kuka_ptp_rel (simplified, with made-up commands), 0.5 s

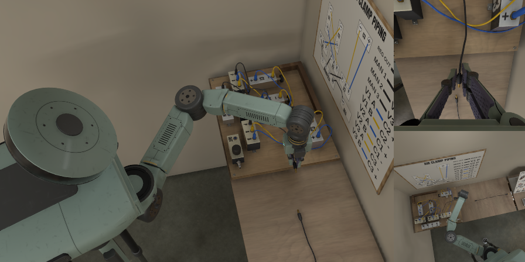R joints -40 103 84 93 80 96 -122, 760 -63 112, 3 4 -100, 92 -39 1, 11. Torso joints 615. Base. Camera 244 -646 1326, 19 58 -80, 88 -45 -12

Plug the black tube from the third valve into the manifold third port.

PTP_REL {A1 -20.07, A2 4.77, A3 -7.54, A4 16.72, A5 11.77, A6 -3.53, A7 32.97}
GRIP(0.0)
